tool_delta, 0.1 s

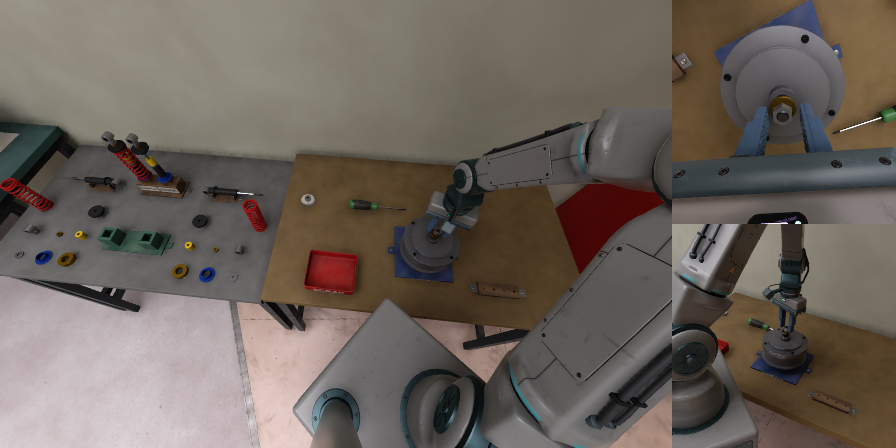R 281 631 346, -1 100 0, -90 -1 43, 32. Base. Head 44 60. Camera 790, 0 87 50, 100 0 0

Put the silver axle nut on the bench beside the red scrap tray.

R500499500500500502500 B500500500
